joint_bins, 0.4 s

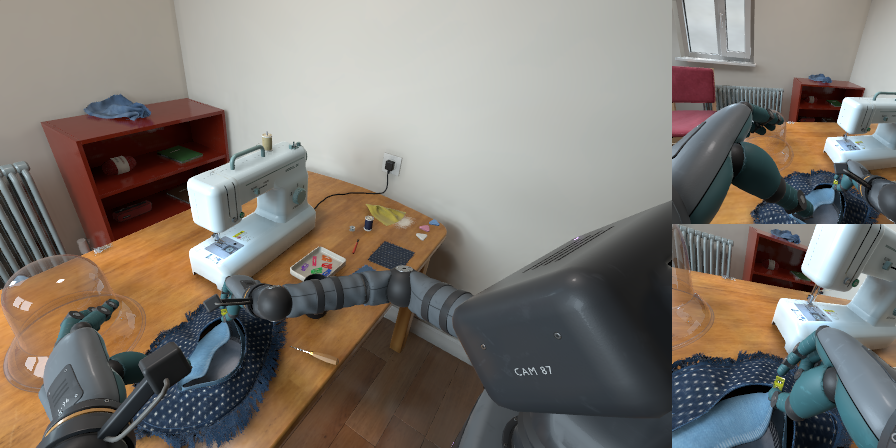R joints 69 26 -75 85 17 -74 100, 629 -91 85, 40 18 -90, 81 -53 26, 9, tips 15 29 124, 16 63 126, 7 43 74, -10 40 66, -22 39 59. L joints 69 69 -40 128 -116 53 -97, 471 127 331, 39 -69 -61, -91 -19 -36, 96, tips 15 12 123, 21 -106 124, 4 -106 125, -13 -107 122, -28 -104 102. Torso joints 585. Camera 147 227 686, 45 -71 -54, -81 -58 7

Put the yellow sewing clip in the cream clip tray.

128 128 128 128 128 128 128 3 128 130 128 129 123 128 128 128 128 128 128 128 128 128 128 128 128 128 128 128 128 128 255 128 128 128 128 128 128 128 128 128 128 128 128 128 128 128 128
